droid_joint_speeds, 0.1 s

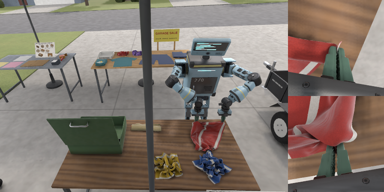R joints 110 23 -126 100 -91 56 -105, 446 -122 101, 6 1 -100, 1 -100 -1, 6. L joints 110 23 -126 101 -92 56 -105, 445 127 102, 6 1 -100, 2 100 2, 2. Torso joints 504. Base. Camera 1730 -520 1265, -83 -6 -56, -4 100 -5

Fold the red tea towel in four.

[-0.37, 0.07, 0.01, 0.18, -0.42, -0.03, 0.32, 0.96, -0.29, -0.06, -0.10, 0.10, -0.24, -0.09, 0.27, 1.00, 0.008, 0.000, 0.000, 0.00]
